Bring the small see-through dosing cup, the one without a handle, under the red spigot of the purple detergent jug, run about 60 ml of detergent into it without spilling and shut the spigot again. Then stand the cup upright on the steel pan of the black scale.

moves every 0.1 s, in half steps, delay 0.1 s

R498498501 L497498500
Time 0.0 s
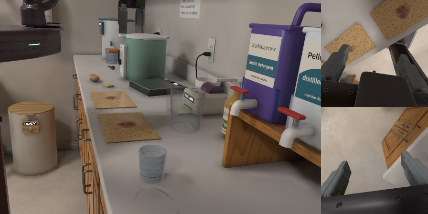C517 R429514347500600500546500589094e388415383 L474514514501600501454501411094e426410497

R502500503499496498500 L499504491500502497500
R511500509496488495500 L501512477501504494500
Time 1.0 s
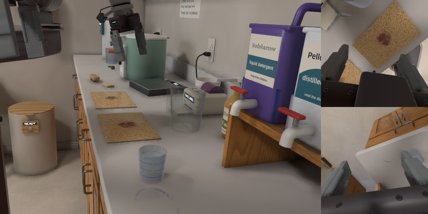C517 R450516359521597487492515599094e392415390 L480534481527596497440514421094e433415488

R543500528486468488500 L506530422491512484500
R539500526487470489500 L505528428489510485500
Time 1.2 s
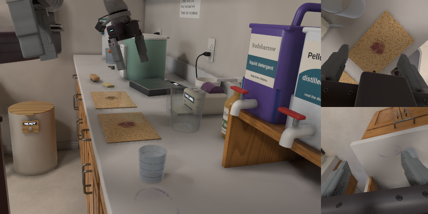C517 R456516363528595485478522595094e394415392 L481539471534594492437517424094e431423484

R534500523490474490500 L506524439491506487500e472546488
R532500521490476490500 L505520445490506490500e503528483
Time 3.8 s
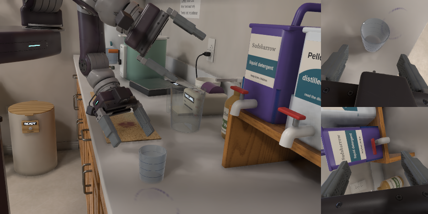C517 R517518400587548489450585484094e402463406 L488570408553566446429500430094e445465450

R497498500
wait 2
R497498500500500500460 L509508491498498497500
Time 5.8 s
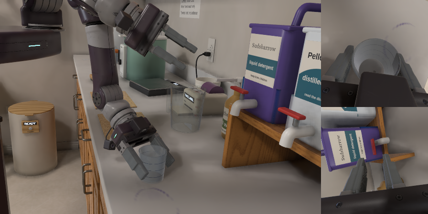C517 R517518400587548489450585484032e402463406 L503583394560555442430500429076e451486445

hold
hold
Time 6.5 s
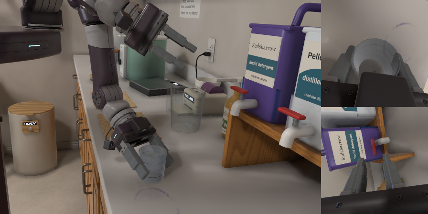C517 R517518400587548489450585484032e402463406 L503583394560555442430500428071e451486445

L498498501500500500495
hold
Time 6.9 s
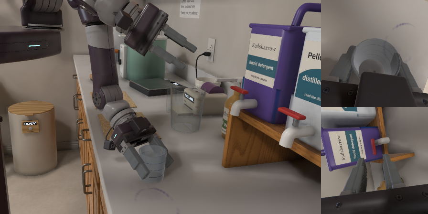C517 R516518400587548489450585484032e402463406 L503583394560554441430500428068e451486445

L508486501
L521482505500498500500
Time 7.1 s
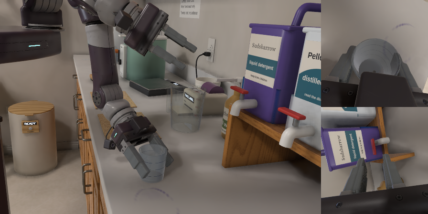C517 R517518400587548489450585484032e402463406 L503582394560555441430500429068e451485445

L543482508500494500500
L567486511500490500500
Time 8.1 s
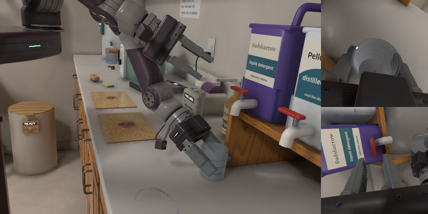C517 R529525403587549489450585484032e417469408 L543580394567555449439500420068e466497450

R538520512 L522496496
R523512508 L506496498
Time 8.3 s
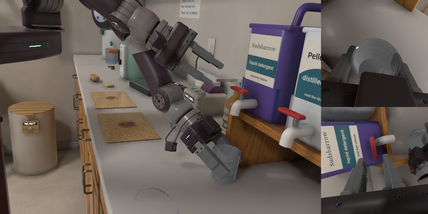C517 R535528405586549489450585484032e422471408 L547580394567555450440500420068e467499450

R511504505
R502500503
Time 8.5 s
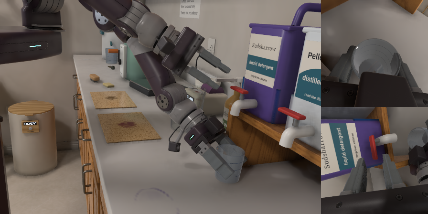C517 R537529405586549489450585484032e423472409 L548580394567555450440500420068e467499450

hold
hold
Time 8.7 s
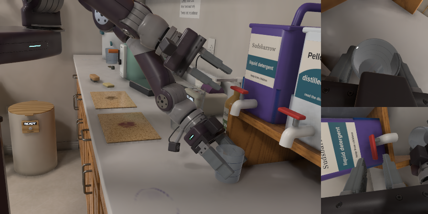C517 R537530406587549489450585484032e424473409 L548580394567555450440500420068e467499450

hold
hold
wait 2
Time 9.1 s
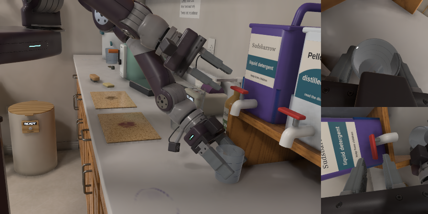C517 R538530406587549489450585484032e424473409 L548580394567555450440500420068e467499450

hold
R508504497 L495496496
R522512496 L493496493
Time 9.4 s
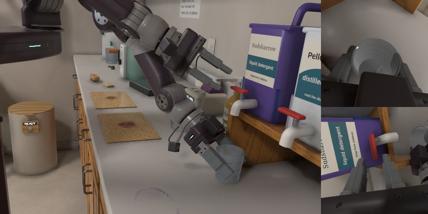C517 R538530406587549489450585484032e424473409 L548580394567555450440500420068e467499450

R531518495 L491498491
R533520494 L490498490
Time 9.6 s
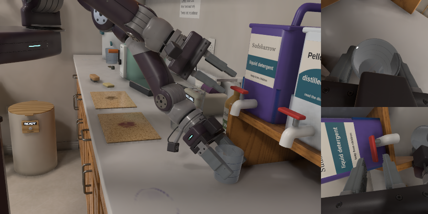C517 R541531406587549489450585484032e426474409 L547579393567555450440500420068e467499450

R527516493 L490498490
R519508496 L493498493
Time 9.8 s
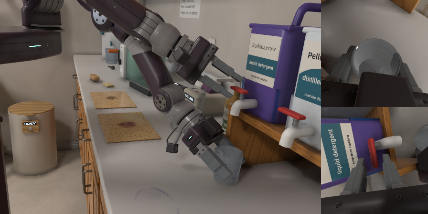C517 R546534405586549489450585484032e432478408 L546580391567555450440500420068e466499449

R508502497 L492496496
L494496499
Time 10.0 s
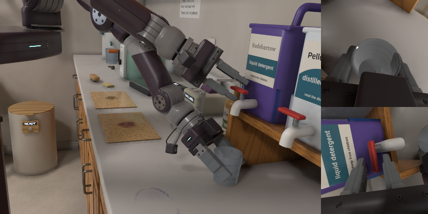C517 R547535404586549489450585484032e433479408 L546580391567555450440500420068e466499449

hold
hold
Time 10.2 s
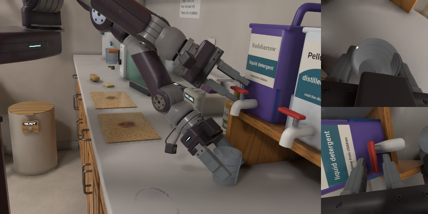C517 R547535404587549489450585484032e433479408 L546580391567555450440500420068e466499449

hold
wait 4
R494498499499500498468
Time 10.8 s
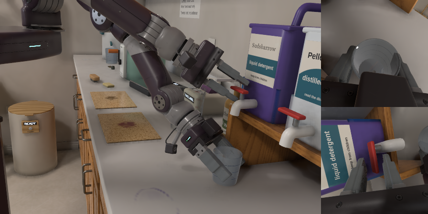C517 R547535404587549489450585484032e433479408 L546580391567555450440500420068e466499449

hold
R497496500
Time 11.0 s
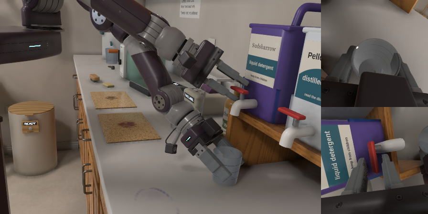C517 R547535404587548489450585484014e432480408 L546580391567555450440500420068e466499449

hold
R496496501500492500500
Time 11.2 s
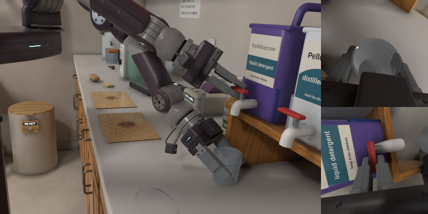C517 R547535404587548489451585484014e433480408 L546580391567555450440500420068e466499449

R493496500500478500500
R488496501500466500500
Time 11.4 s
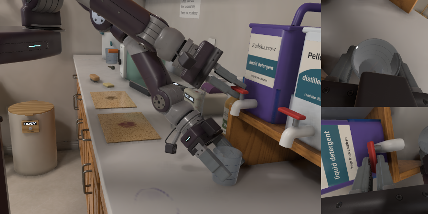C517 R547535404587548492451586483013e431481406 L546580391567555450440500420068e466499449

R487498499498464501500
R486498498498464501500
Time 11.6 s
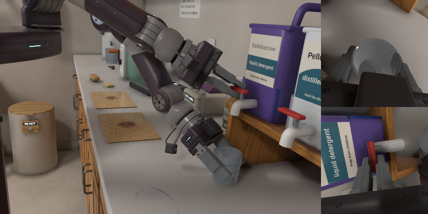C517 R546535405588548504454586476013e429484403 L546580391567555450440500420068e466499449

R488498497498464501500e504502465
R488498497498464501500
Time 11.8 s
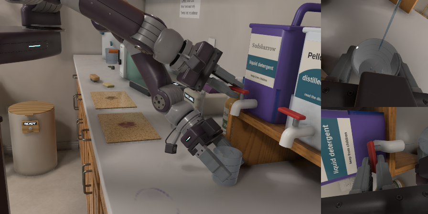C517 R545535405587548513457586472013e429486401 L546580391567555450440500420068e466499449

R488498497498464501500
R488498497497464500500e520502466
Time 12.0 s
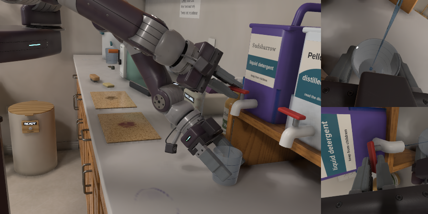C517 R544535404583548528462586465013e430486395 L545580391567555450440500420068e466499449

R489496495497466500500e524500465
R489496495497466500500e527508466
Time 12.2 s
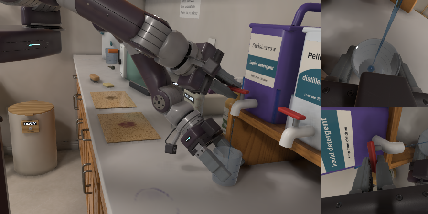C517 R544535404580548536466586462013e432486394 L546580391567555450440500420068e466499449

R490496493497464500500
R491498494497472500500
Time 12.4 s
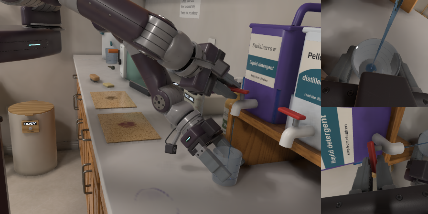C517 R543535404575548546471586458013e434486390 L546580391567555450440500420068e466499449

R493498497497486500500e512512486
hold
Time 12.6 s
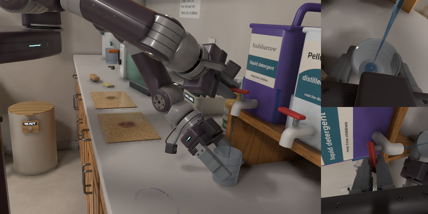C517 R542535403569549554475586454013e436490387 L546580391567555450440500420068e466499449

hold
hold
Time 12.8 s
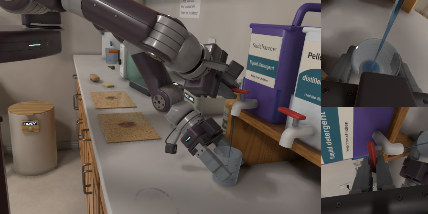C517 R542535403568549555476586454013e437489387 L546580391567555450440500420068e466499449

hold
hold
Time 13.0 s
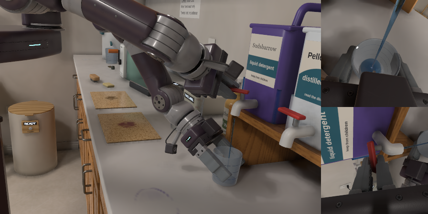C517 R542535403568549555476586454013e437489386 L546580391567555450440500420068e466499449

hold
hold
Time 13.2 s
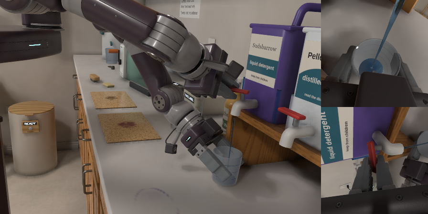C517 R542535403568549555476586454013e437489387 L546580391567555450440500420068e466499449

hold
hold
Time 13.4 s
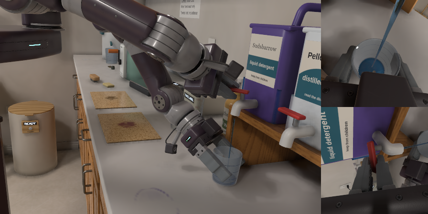C517 R542535403568549555476586454013e437489386 L546580391567555450440500420068e466499449

hold
hold
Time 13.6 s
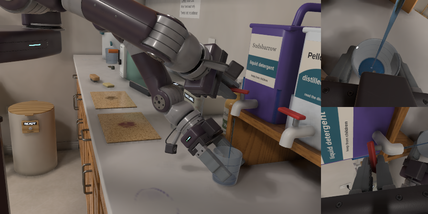C517 R542535403568549555476586454013e437489386 L546580391567555450440500420068e466499449

hold
hold
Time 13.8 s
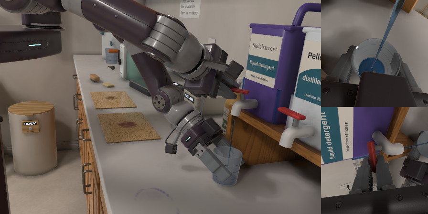C517 R542535403568549555476586454013e437489386 L546580391567555450440500420068e466499449

hold
hold
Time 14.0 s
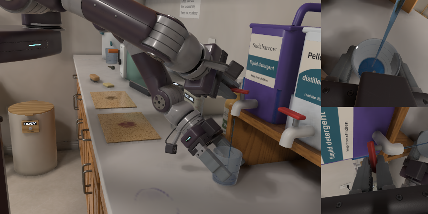C517 R542535403568549555476586454013e437489386 L546580391567555450440500420068e466499449

hold
hold
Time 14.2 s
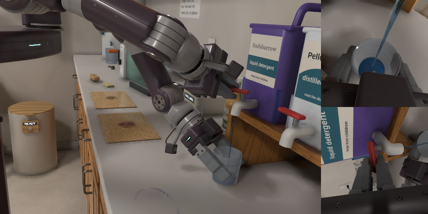C517 R542535403568549555476586454013e437489386 L546580391567555450440500420068e466499449

hold
hold
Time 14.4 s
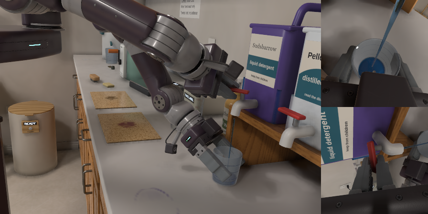C517 R542535403568549555476586454013e437489386 L546580391567555450440500420068e466499449

hold
hold
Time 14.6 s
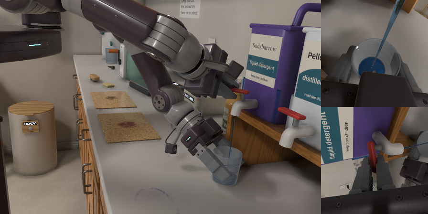C517 R542535403568549555476586454013e437489386 L546580391567555450440500420068e466499449

hold
hold
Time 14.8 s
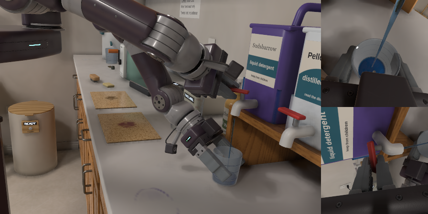C517 R542535403568549555476586454013e437489386 L546580391567555450440500420068e466499449

hold
hold
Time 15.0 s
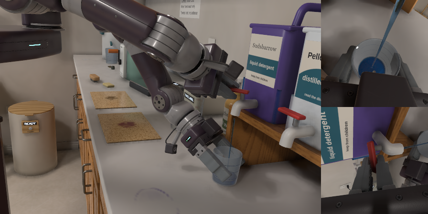C517 R542535403568549555476586454013e437489386 L546580391567555450440500420068e466499449

hold
hold
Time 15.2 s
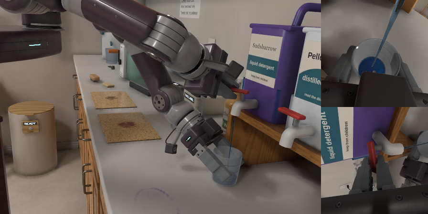C517 R542535403568549555476586454013e437489386 L546580391567555450440500420068e466499449

hold
hold
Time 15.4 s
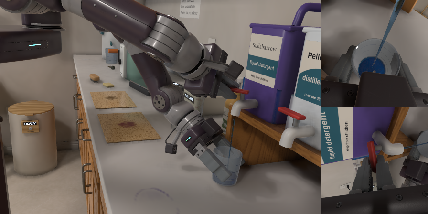C517 R542535403568549555476586454013e437489386 L546580391567555450440500420068e466499449

hold
hold
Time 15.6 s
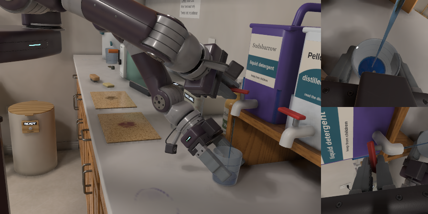C517 R542535403568549555476586454013e437489386 L546580391567555450440500420068e466499449

hold
hold
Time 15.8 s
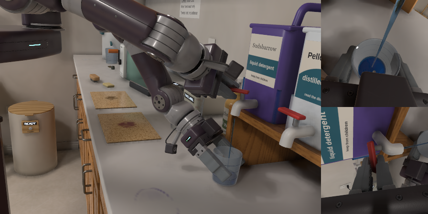C517 R542535403568549555476586454013e437489386 L546580391567555450440500420068e466499449

hold
hold
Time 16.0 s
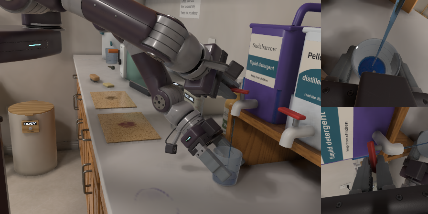C517 R542535403568549555476586454013e437489386 L546580391567555450440500420068e466499449

hold
hold
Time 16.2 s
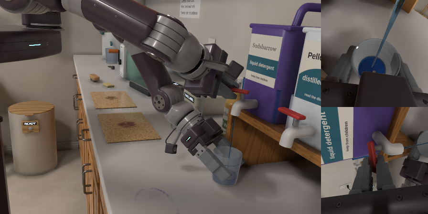C517 R542535403568549555476586454013e437489386 L546580391567555450440500420068e466499449

hold
hold
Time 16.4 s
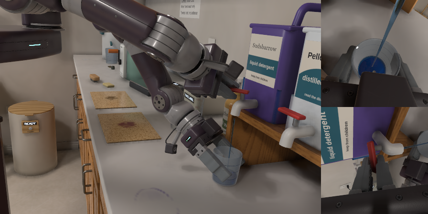C517 R542535403568549555476586454013e437489386 L546580391567555450440500420068e466499449

hold
hold
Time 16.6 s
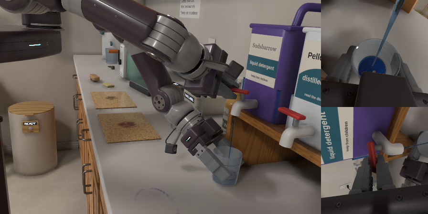C517 R542535403568549555476586454013e437489386 L546580391567555450440500420068e466499449

hold
hold
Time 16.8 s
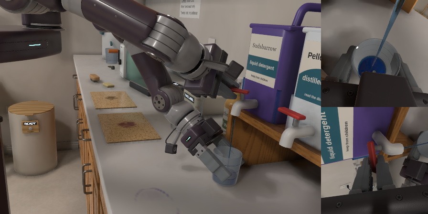C517 R542535403568548555476586454013e437489386 L546580391567555450440500420068e466499449

hold
hold
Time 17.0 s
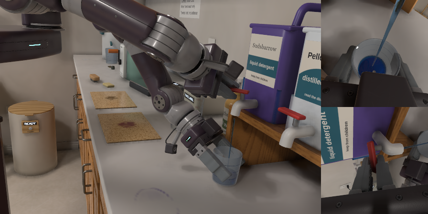C517 R542535403568548555476586454013e437489386 L546580391567555450440500420068e466499449

hold
hold
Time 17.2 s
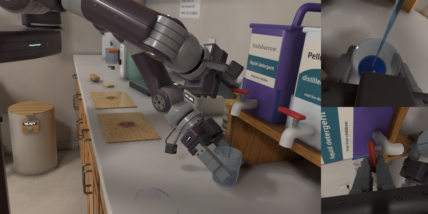C517 R542535403568548555476586454013e437489386 L546580391567555450440500420068e466499449

hold
hold
